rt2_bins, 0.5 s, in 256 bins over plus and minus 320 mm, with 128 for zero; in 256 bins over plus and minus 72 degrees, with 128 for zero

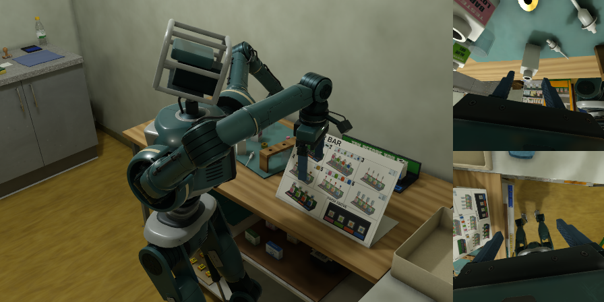R 413 -50 446, 0 0 -100, 0 -100 0, 110. L -93 607 123, -51 -38 -77, 60 -80 0, 56. Base. Camera 730 -1022 1073, -43 75 -50, 88 48 -4

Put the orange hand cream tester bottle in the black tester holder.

0 128 128 128 128 128 128 0 123 124 121 127 129 128 124 128 128 128
